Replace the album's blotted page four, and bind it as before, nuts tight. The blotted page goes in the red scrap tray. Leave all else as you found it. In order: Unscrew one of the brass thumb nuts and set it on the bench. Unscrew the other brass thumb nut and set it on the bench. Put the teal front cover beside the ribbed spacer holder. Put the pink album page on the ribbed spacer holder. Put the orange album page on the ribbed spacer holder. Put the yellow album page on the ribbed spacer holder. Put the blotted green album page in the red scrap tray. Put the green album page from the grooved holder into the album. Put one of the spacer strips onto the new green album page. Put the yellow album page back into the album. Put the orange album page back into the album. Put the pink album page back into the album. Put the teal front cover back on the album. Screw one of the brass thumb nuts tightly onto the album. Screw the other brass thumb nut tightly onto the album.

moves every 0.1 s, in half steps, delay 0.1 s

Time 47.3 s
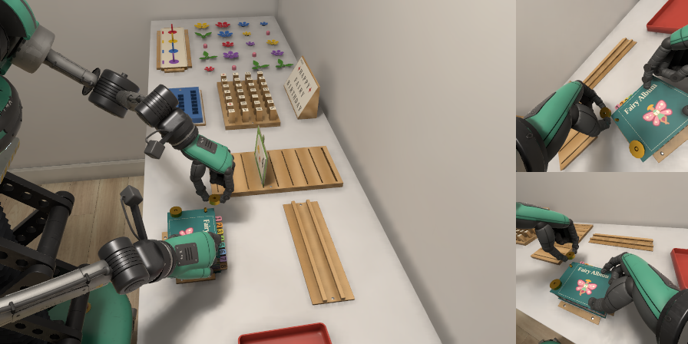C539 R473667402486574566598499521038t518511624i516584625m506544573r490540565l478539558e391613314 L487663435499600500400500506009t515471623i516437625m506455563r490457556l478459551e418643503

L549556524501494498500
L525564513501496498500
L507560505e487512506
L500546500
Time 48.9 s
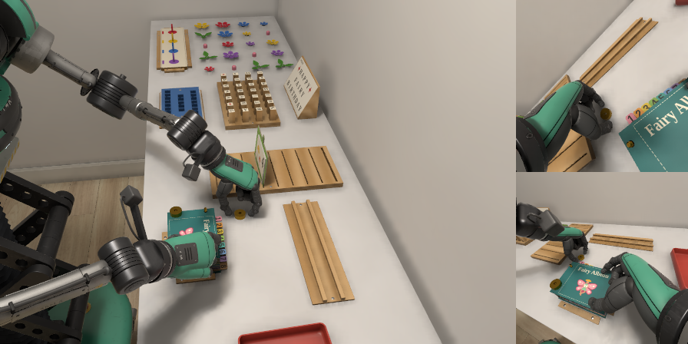C539 R473667402486574566598499521038t518511624i516584625m506544573r490540565l478539558e391613314 L495679439501600500400501502022t515479624i515428625m506456570r490459561l478460556e416645504

L497436501497500501500r500501503
L480424497482504502500i500503500m500500502r500500502l500500501
L457436495466508505500i500505500l500500501
L437464492449510507500r500500502
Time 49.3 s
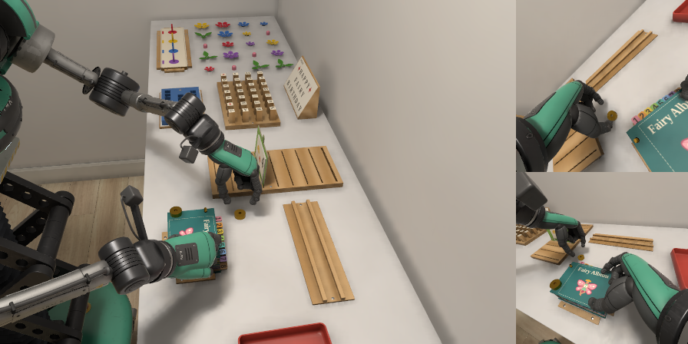C539 R473667402486574566598499521038t518511624i516583625m506544573r490540565l478539558e391613314 L494668439500600494400500502022t515478625i515424626m506456573r490460564l479461558e416644505

L425486490438512508500e424554558
L419498490433512508500r500499501e407556558
L419500490432512508500
L424502488435512509500
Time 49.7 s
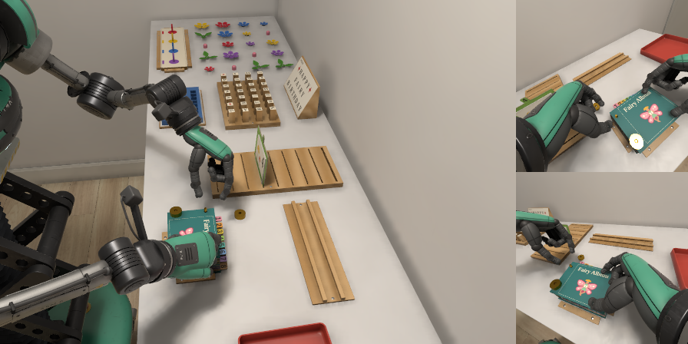C539 R473667402486574566598499521038t517511624i516583625m506544573r490540565l478539558e391613314 L476663435492586449401499513020t515478625i515428626m506456574r490460566l478461559e396657519

L432502489444510508500
L460502492464506504500
L488502498
hold
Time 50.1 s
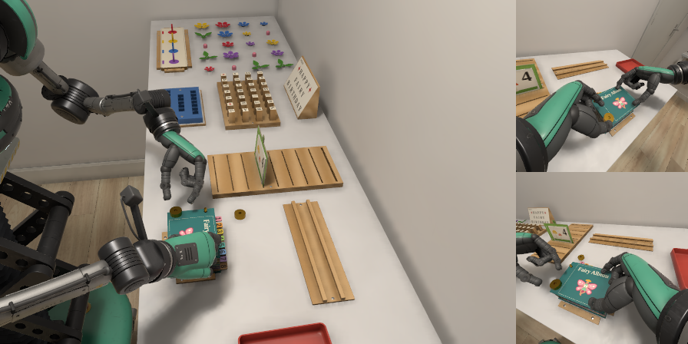C539 R473667402486574566598499521038t517511624i516584625m506544573r490540565l478539558e391613314 L464662432486564425402501519020t515478625i515428626m506456574r490460566l479461559e383661522

hold
L500500500
hold
L498508493
L495524483
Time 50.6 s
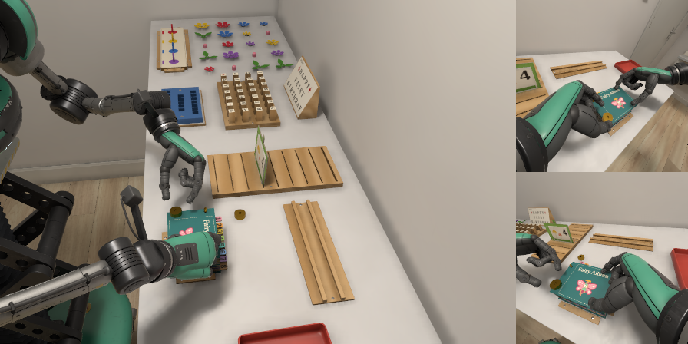C539 R473667402486574566598499521038t517511624i516584625m506544573r490540565l478539558e391613314 L464662432486564425402500519020t515478625i515428626m506456574r490460566l479461559e383661522

L494532481
L496528488
L499518496
hold
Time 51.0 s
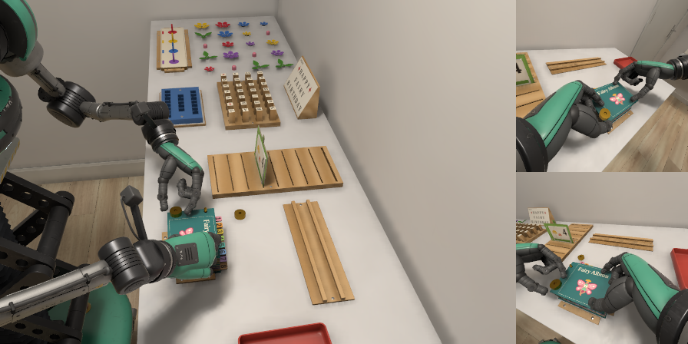C539 R473667402486574566598499521038t517511624i516584625m506544573r490540565l478539558e391613314 L463668429485564425402500519020t515478625i515428626m506456574r490460566l479461559e382662520

hold
Lt500497500i500503500
Lt500491500i500509500
Lt500487500i500512500
Lt500496499i500506499
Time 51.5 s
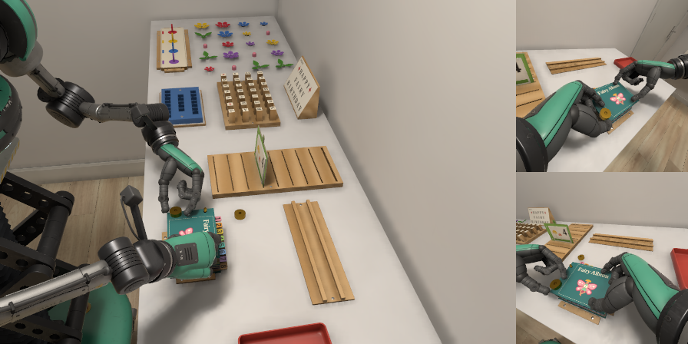C539 R473667402486574566598499521038t517510624i516583625m506544573r490540565l478539558e391613314 L463668429486564424402501519014t515473625i516433626m506456574r490460566l479461559e382662520

Lt501485495i501514495m500500498r500500498l500500499
L500506500t503472488i504526488m500500497r500500497l501500497
L500504500501500503500t504462481i506535481
Lt504463482m500500497r500500497
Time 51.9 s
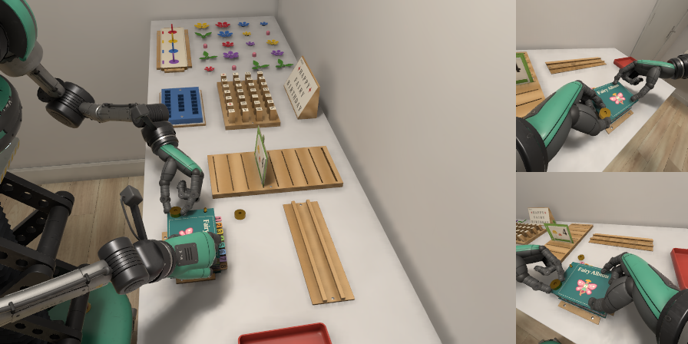C539 R473667402486574566598499521038t517511624i516584625m506544573r490540565l478539558e391613314 L463668429486564424402500519008t516470624i518438625m506456572r490460564l479461557e381662520

L502502501502498501500t504463482i505535481m500500497r500500497l501499498
L499502502502488501500m500500497l501499498
L497504501502474501500m500500497r500500497l500500498
L497504503502468501500m500500497l500500498
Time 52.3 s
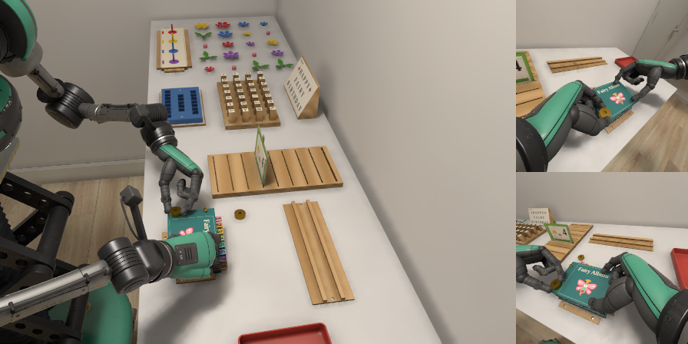C539 R473667402486574566598499521038t518511624i516584625m506544573r490540565l478539558e391613314 L463668428490564424401500513007t514469624i516438625m507456568r490460561l479460555e378664518

L497504503500466500500
L499506504500466500500m500500497r500499498l500499498
L499506504502466501500
L499506504501466503500
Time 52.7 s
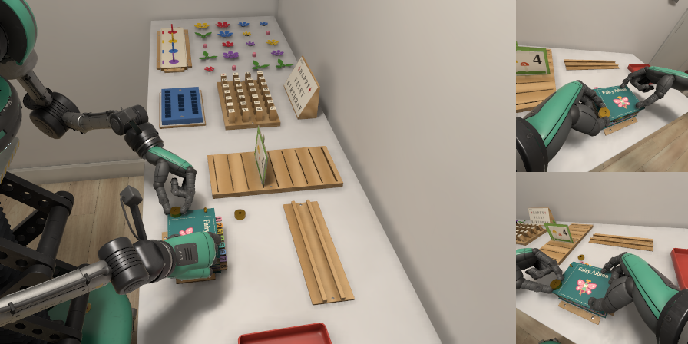C539 R473667402486574566598499521038t518511624i516584625m506544573r490540565l478539558e391613314 L462668428507564423400500490007t513468623i516437625m507456565r490459558l479460553e369668510

L499506504501464503500m500499498r499499498l500499499e465512462
L499506504502464501500e473506474
L499506504502466501500e481504476
L499506504502466501500t508463482r500498499e485504476
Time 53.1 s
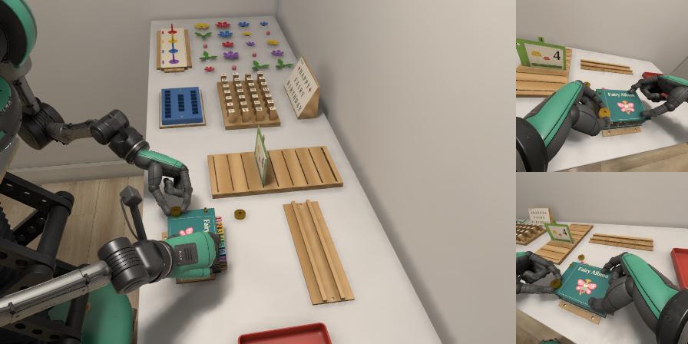C539 R473667402486574566598499521038t518511624i516584625m506544573r490540565l478539558e391613314 L462668428525564427406500467008t514469624i516438625m507455563r490458556l478459551e364670504

L499506502502468501500e491504478
L499506502501478503500
hold
L503506503
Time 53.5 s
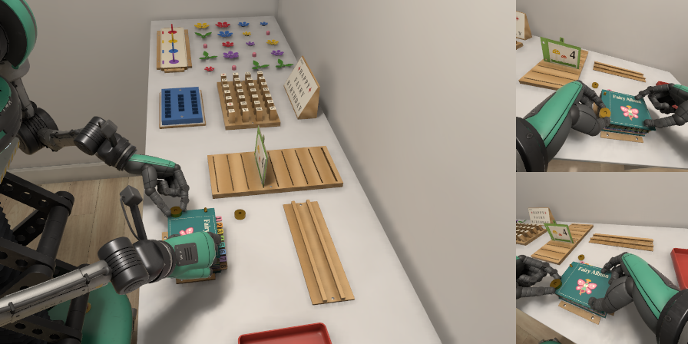C539 R473667402486574566598499521038t517511624i516584625m506544573r490540565l478539558e391613314 L462668428537564433413499451008t514470624i516438625m507455563r490457556l478458551e362670500

hold
Lt506471489i505527488
Lt502489497i501510497
Lt500501500i500499500
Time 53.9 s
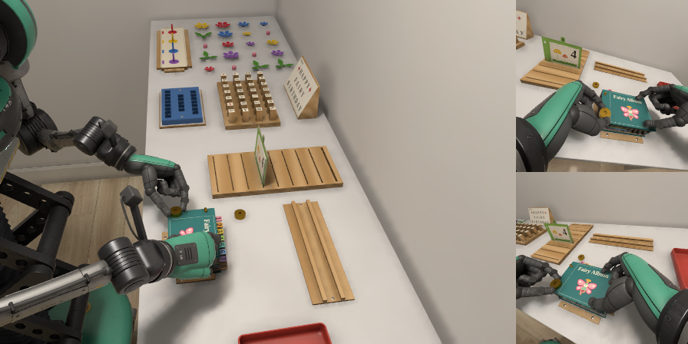C539 R473667402486574566598499521038t517511624i516584625m506544573r490540565l478539558e391613314 L462668428537564433413499451008t514470624i516438625m507455563r490457556l478458551e362670500

Li500498500
Lt499501499i500497500
Lt499501499i499496500
Lt499505500i499492501m500500502r500501501l500501501
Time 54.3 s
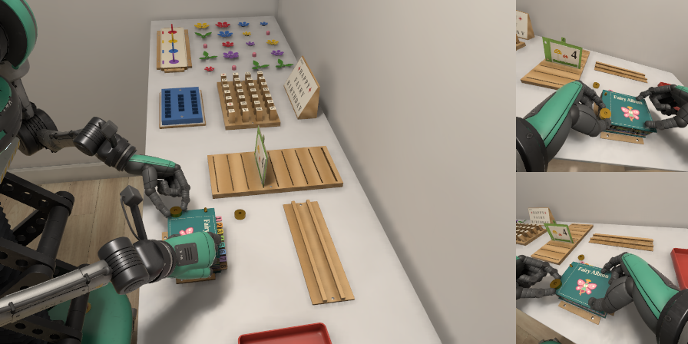C539 R473667402486574566598499521038t518511624i516584625m506544573r490540565l478539558e391613314 L462668428538564433413500451012t514473624i516437624m507455563r490457556l478458551e362670500

Lt500506500i499489501m500501506r500501502l500501504
Lt501504500i499488501m500502507r500502506l500501503
Lt501501500i498488501m500501507r500501504l501501506
L502506501500504500500t501499500i498489501m500500506r500501507l501501504
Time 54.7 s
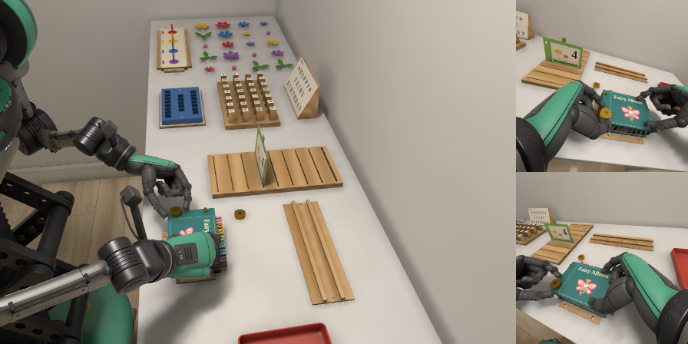C539 R473667402486574566598499521038t518511624i516584625m506544573r490540565l478539558e391613314 L462668428538564434413500450020t515478624i516429625m507457570r490459561l478460555e362670500

L506506500500526500500r500501505l501501504e529492551
L509502499500550500500l500500502
L510502497500564500500i500498501
L510504495499568502500i500500501r500500501l500500501
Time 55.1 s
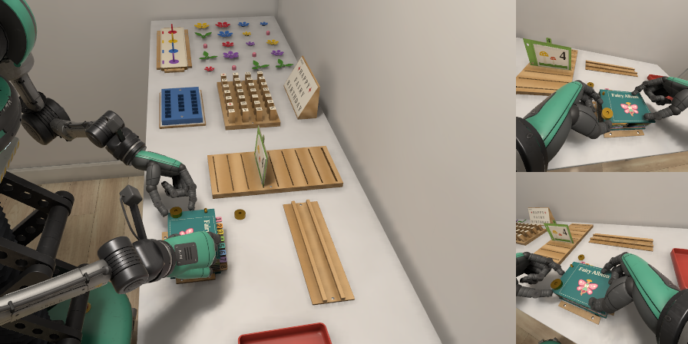C539 R473667402486574565598499521038t517511624i516584625m506544573r490540565l478539558e391613314 L462668430518565426403501478023t515477624i513422625m507456574r490460565l478461559e371667515

L510508491499568504500i501502501
L507510486499564504500t500499500
L506508496499540502500t500493501i500508500
Lt500490501i500512500
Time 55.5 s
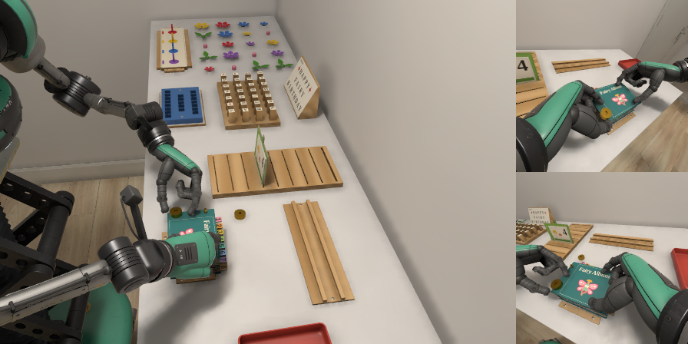C539 R473667402486574566598499521038t518510624i516583625m506544573r490540565l478539558e391613314 L464668429488564425401501517020t515476624i515425626m507456574r490460566l478461560e386657528

Lt500490500i501514500
Lt500501499i501516499
L498508495501502503500t501491497i501510497
Lt501491497i500506497m500500499r500500498l500500498
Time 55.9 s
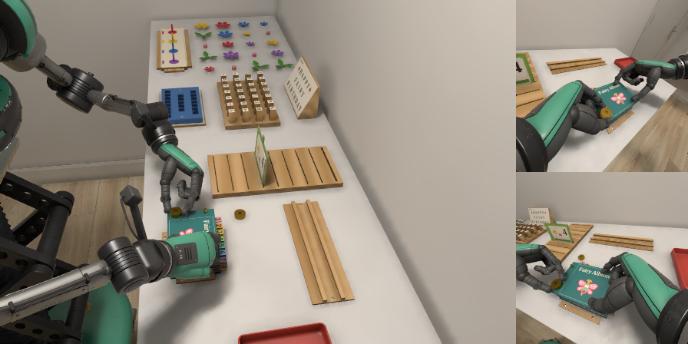C539 R473667402486574566598499521038t518511624i516583625m506544573r490540565l478539558e391613314 L463668429486564425402501519011t514472624i516436626m507456574r490460566l478461560e387656528

L499506497t501485497i500508497m500500498r500500497
L499504497501498503500i501510497m500500497l501500497
L498506499501488503500t502486497i501512497m500500497r500499498
L498506499501476503500t502485496i501513496r500499498
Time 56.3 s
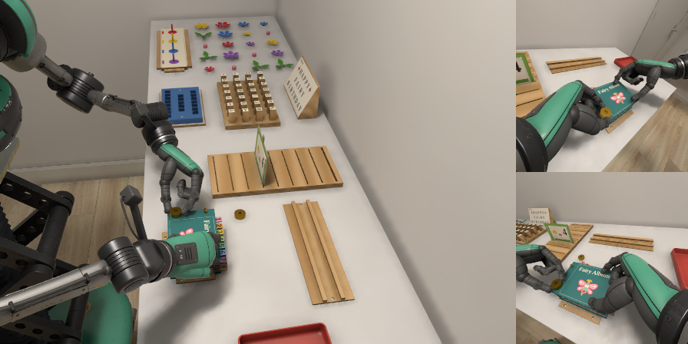C539 R473667402486574566598499521038t518511624i516584625m506544573r490540565l478539558e391613314 L463668429487564424402500517009t514469625i516435625m507456571r490460563l479461557e387657528

L496506499502468501500
L496506501502466501500t502483495i501514496m500500499l500499499
L496506501500466500500t503482494i502515495r500500499
L497506501499466502500t503481494i503516495m500500498l500499499
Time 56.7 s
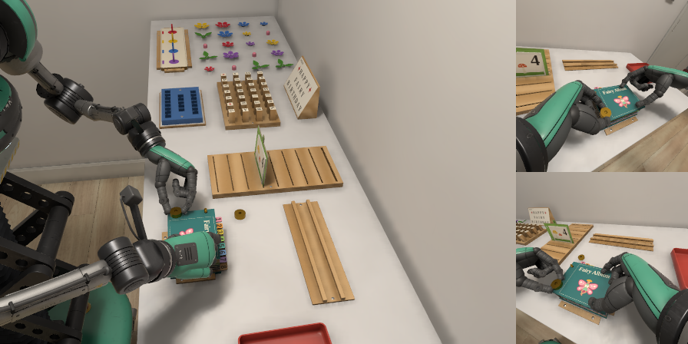C539 R473667402486574566598499521038t518511624i516584625m506544573r490540565l478539558e391613314 L462668428506564423400501493008t514469624i515436625m507456569r490459562l479460556e377663522

L497506501501466503500t503480493i503517494r500500499l500500499e462524457
L497506501501466503500t502479493i502518494
L498504499502466501500t502478492i502519493r500500499l500500499
L500504500502466501500t502477492i502520493m500500499
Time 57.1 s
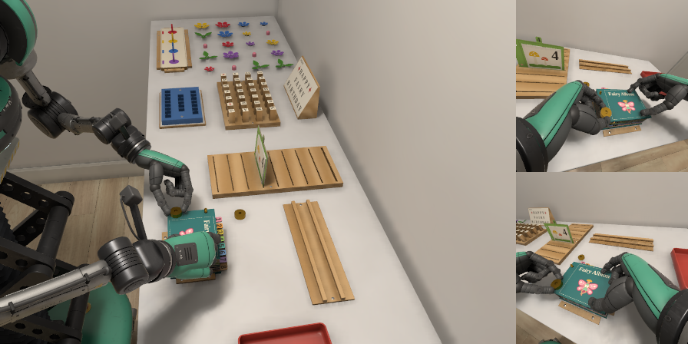C539 R473667402486574566598499521038t518511624i516584625m506544573r490540565l478539558e391613314 L462668428524564427405500469008t514469624i516437625m507456568r490459561l479460555e369668512

L499506502501466503500t503475491i503521492r500499499
L499506502501468503500e481508459
L502506501502478501500t504472489i503522491r499499499l500500499
hold
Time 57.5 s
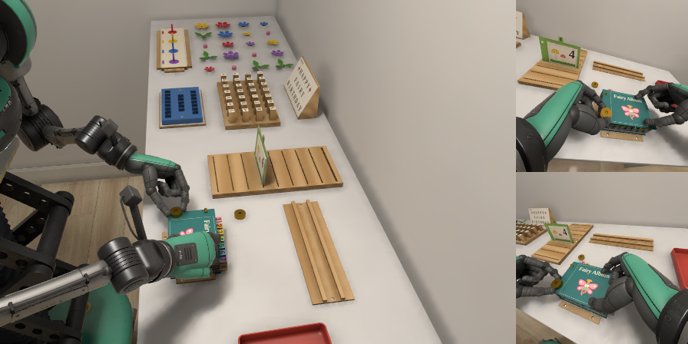C539 R473667402486574566598499521038t518511624i516584625m506544573r490540565l478539558e391613314 L461668428537564433413500451008t514470625i516437625m507456567r490458560l478460554e364670503

Lt504470488i503524490m500500499r500500499
Lt505469488i504525490
Lt504475491i503519493r500500499
Lt501491498i501507498r499500500
Lt499500500i499499500m500500501
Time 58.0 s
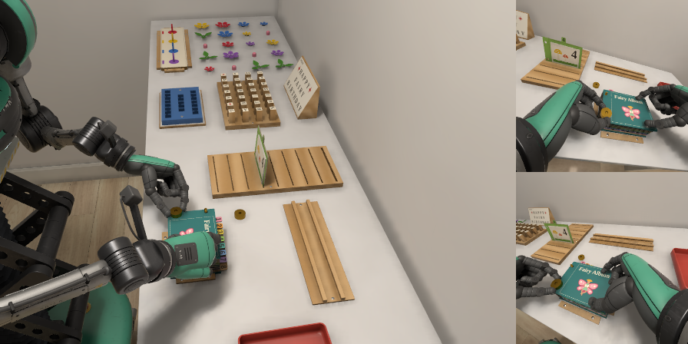C539 R473667402486574566598499521038t518511624i516584625m506544573r490540565l478539558e391613314 L462668428538564433413500451008t514470625i516438625m507456566r490458559l478460553e364670503

Lt500501500i500498500
Lt500501499i500497500
Lt499501499i499496500
Lt499506499i499492500m500500501r500500501l500500501
Li499489501m500500502r501502503l500500503
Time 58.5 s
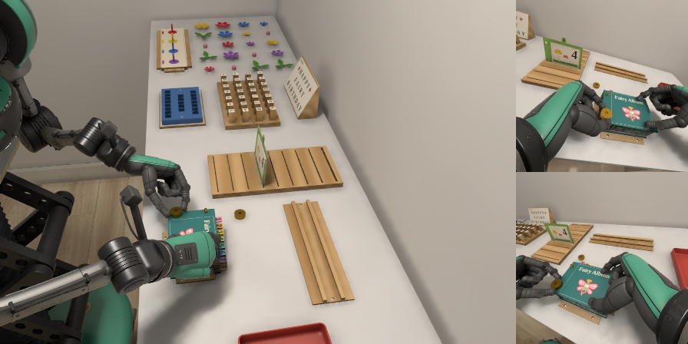C539 R473667402486574566598499521038t518511624i516584625m506544573r490540565l478539558e391613314 L462668428538564433413500450013t514474624i516437624m507456567r489458559l478460554e364670503

Lt500505500i499488502r501502504
Lm499500505l500500503
L500498500502502501500t501506500i500497500m499500505r500500502l501500502
L501488498513514500500i500501500r500500502
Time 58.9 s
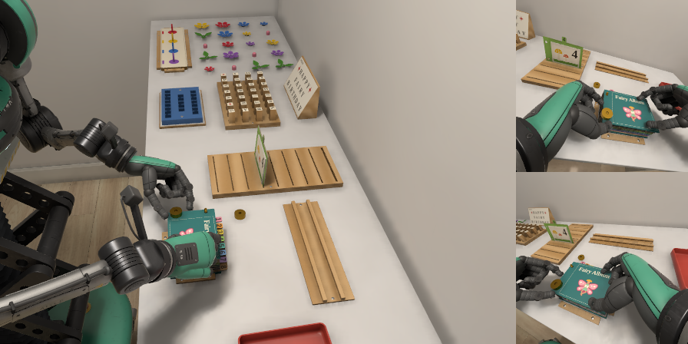C539 R473667402486574566598499521038t518511624i516583625m506544573r490540565l478539558e391613314 L462669429538565434413500450024t515480624i515425626m506456572r490460563l478460557e365670503

L504478495526526499500t500503500i500501500m500500502r500500502l501500501
L506480494536536500500t500499500r500500502l500500501
L506488494542544500500e582478533
L505492493545546499500t500498500r500500501l500501501e584472532
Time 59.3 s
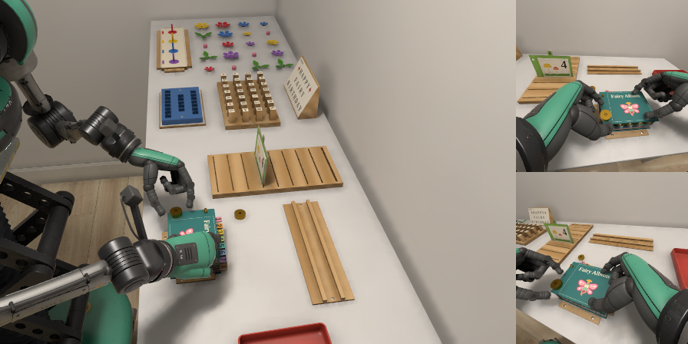C539 R473667402486574566598499521038t518511624i516583625m506544573r490540565l478539558e391613314 L462666428523580444404510475026t515482624i515425626m506456574r490460565l478460558e378667508

L505494493545546499500
L505496491544546501500
L505494491544546501500
L503494491545546499500
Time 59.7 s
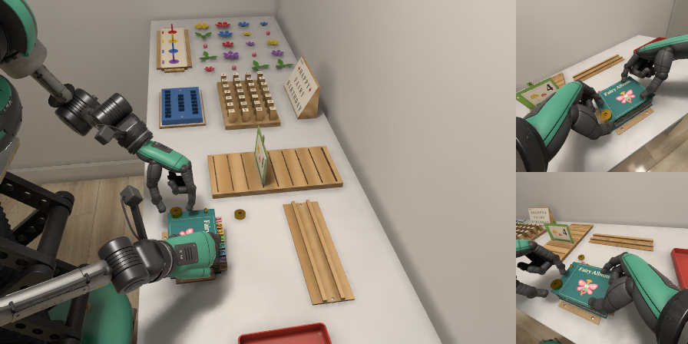C539 R473667402486574566598499521038t518511624i516583625m506544573r490540565l478539558e391613314 L463665427508595469401512512025t515481624i515425626m506456574r490460566l478461559e395660511

L503498491543544498500
L503504491538538501500
L503510492530532500500
L501508496517518500500
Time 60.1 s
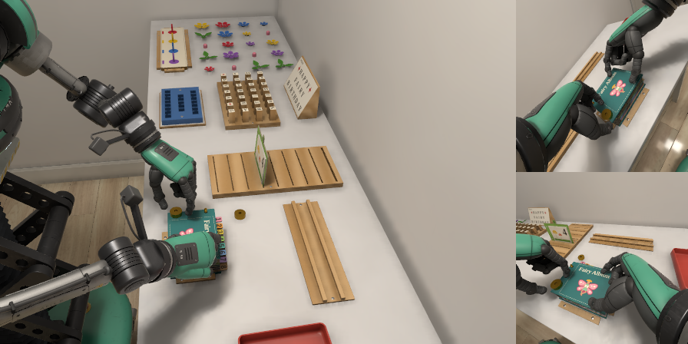C539 R473667402486574566598499521038t518511624i516583625m506544573r490540565l478539558e391613314 L463666427503600496409504542025t515481624i515425626m506456574r490460566l478461559e406654509

hold
hold
L511502481498500499500
L522502463
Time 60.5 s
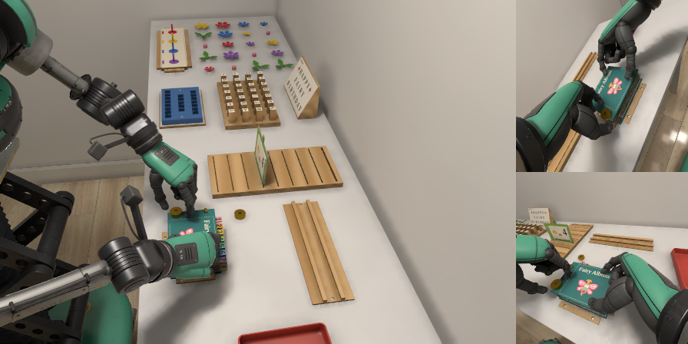C539 R473667402486574566598499521038t517511624i516583625m506544573r490540565l478539558e391613314 L464667426503600498410503544025t515481624i515425626m506456574r490460566l478461559e407653508

L528502463
L534500476
L537500496498500499500t500493500
L538500511t498492500
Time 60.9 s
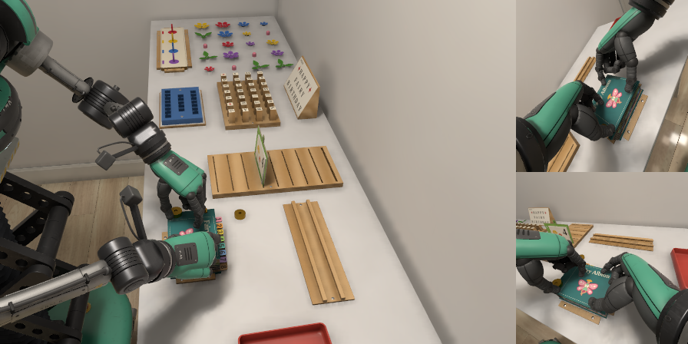C539 R473667402486574566598499521038t518511624i516584625m506544573r490540565l478539558e391613314 L469667420503600498410503544030t518486625i515425626m506456574r490460566l478461559e410652502

L527500514t494492499
L514502509t491494499
Lt495498499
Lt500502500
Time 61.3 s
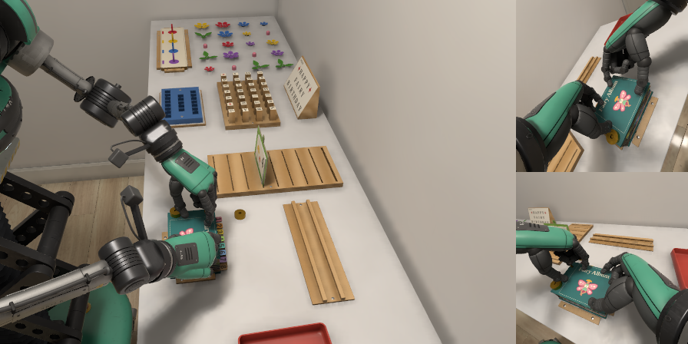C539 R473667402486574566598499521038t518510624i516583625m506544573r490540565l478539558e391613314 L473667422503600498410504544021t514477624i515425626m506456574r490460566l478461559e411651503

L499500502
L498500516t501503501
L493500531
L482502532t499504501
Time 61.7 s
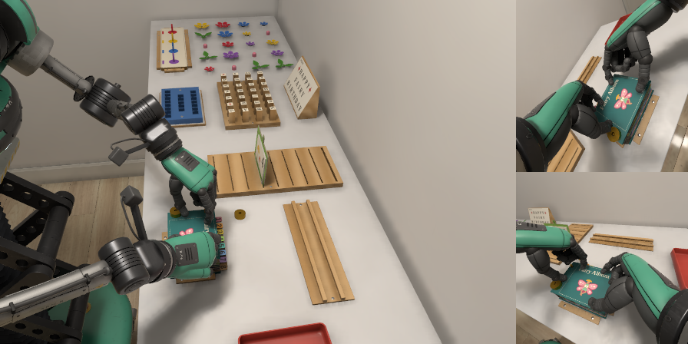C539 R473667402486574566598499521038t518510624i516583625m506544573r490540565l478539558e391613314 L473667424503600497410504544020t516476624i515425626m506456574r490460566l478461559e411651504

L470502523t498508501
L464502504t500510501
L465502485t501511501
L479500469
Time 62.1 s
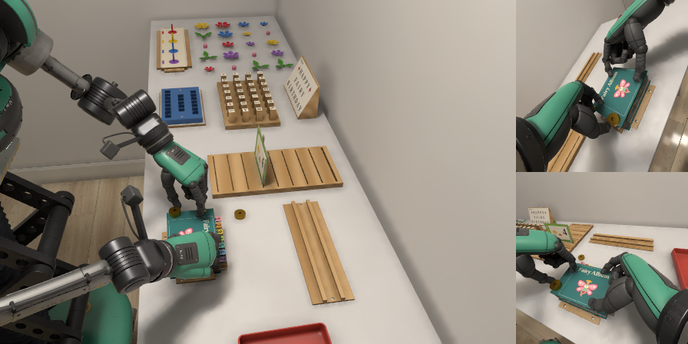C539 R473667402486574566598499521038t517510624i516583625m506544573r490540565l478539558e391613314 L467667427503600498410504544027t511482624i515425626m506456574r490460566l478461559e407653508

L496500463t505504500e513494475
L516498467t506499500
L529498478t505495500
L536500494t503491500
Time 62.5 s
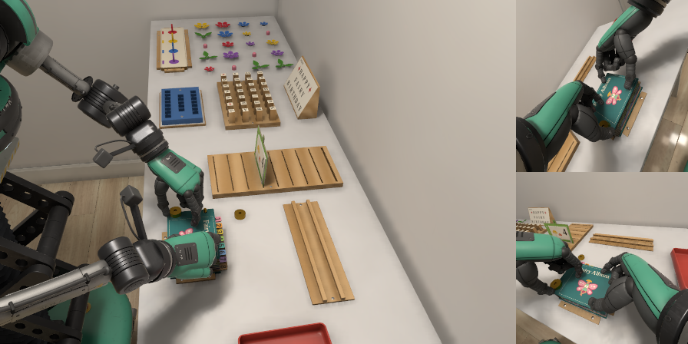C539 R473667402486574566598499521038t517511624i516584625m506544573r490540565l478539558e391613314 L468667421503600498410503544035t518491625i515425626m506456574r490460566l478461559e410651503

L536500511t500489499
L522500527t496488499
L507502541t493490499
L487502538t491496500
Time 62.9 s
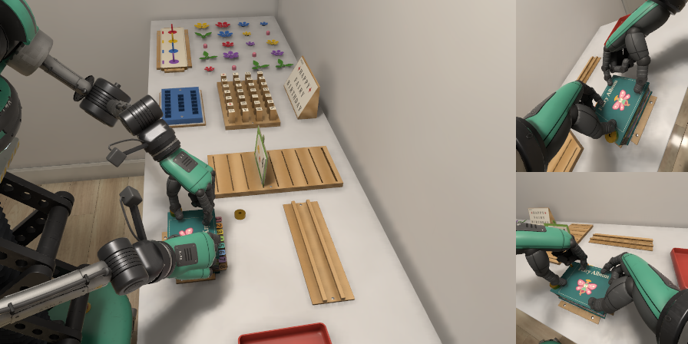C539 R473667402486574566598499521038t518511624i516583625m506544573r490540565l478539558e391613314 L473666424503600497410504544018t523474623i515425626m506456574r490460566l478461559e410651505

L472504526t490503500
L464504506t491509502
L464502489t494514502
L476502472t499518503
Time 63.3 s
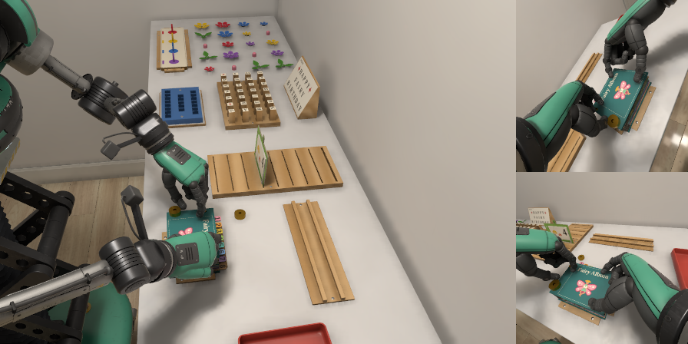C539 R473667402486574566598499521038t517510624i516582625m506544573r490540565l478539558e391613314 L468666427504600498410504544012t507468621i515425626m506456574r490460566l478461559e407652508

L490502462t504519503
L506504464t512518504
L517506470t518513504
L527508484t524506504
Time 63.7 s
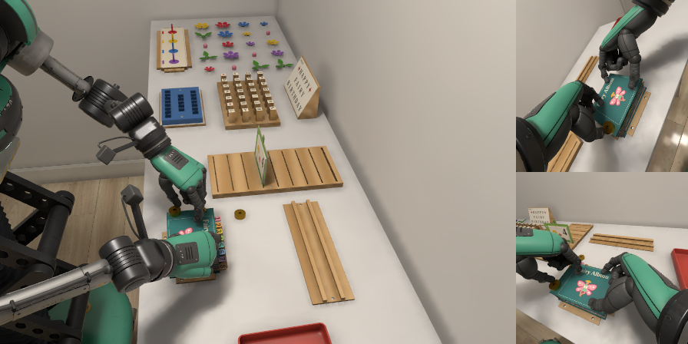C539 R473667402486574565598499521038t517510624i516583625m506544573r490540565l478539558e391613314 L469666423503600498410504544031t495486622i515425626m506456574r490460566l478461559e409652504

L528508499t528499503
L514510515t528492503
L495510526t527490501
L479508524t523491500
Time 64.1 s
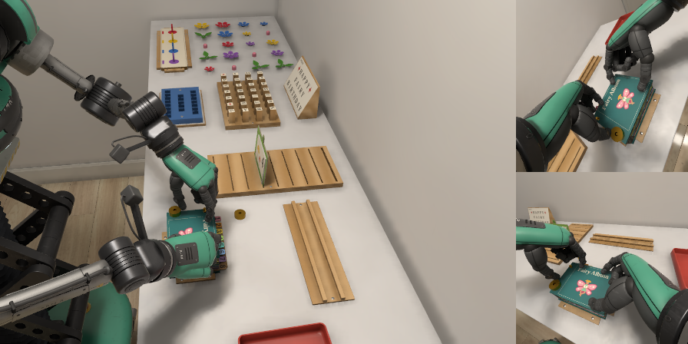C539 R473667402486574566598499521038t517510624i516583625m506544573r490540565l478539558e391613314 L473666426503600498411503545029t513485625i515425626m506456574r490460566l478461559e410651505

L467506516t518494499
L461504497
L459504479t512506500
L468502463t512512501e503502484
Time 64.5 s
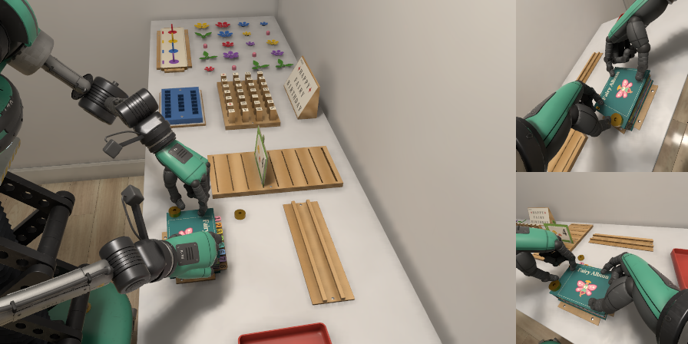C539 R474667402486574566598499521038t517510624i516581625m506544573r490540565l478539558e391613314 L469667428504600498410504544012t515468622i515425626m506456574r490460566l478461559e407652508

L481502453t515516502
L497502454t520518502
Rt499500500 L510504461t525517502
L516504474t529514501
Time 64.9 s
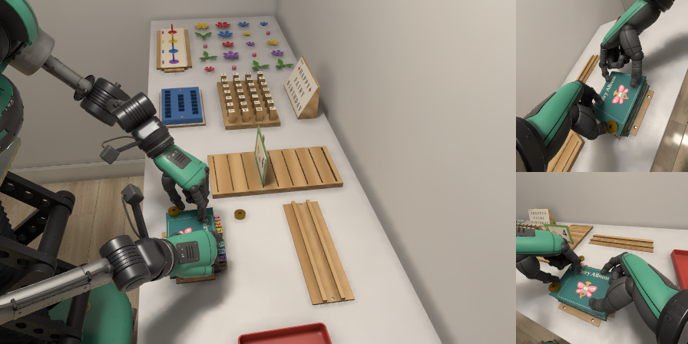C539 R474666402487574566598499521038t516511624i517583625m506544573r490540565l478539558e391613314 L471666423504600499411504545025t504481623i515425626m506456574r490460566l478461559e410651504

L517504489t531509501
L506504508t531504500
L490504522t526503500
L474502527t515507499
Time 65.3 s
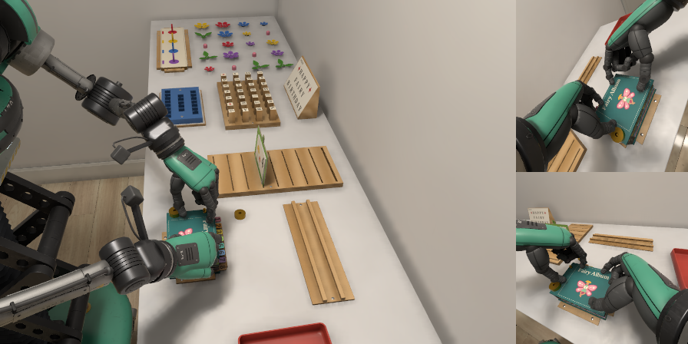C539 R473667401486574566598499521037t518511624i516584625m506544573r490540565l478539558e391613314 L474666425503600498411504545022t532478623i515425626m506456574r490460566l478461559e410650506

L465504521t506511500
L459502507t500517502
L462502493t493521503
L480502478t492514502
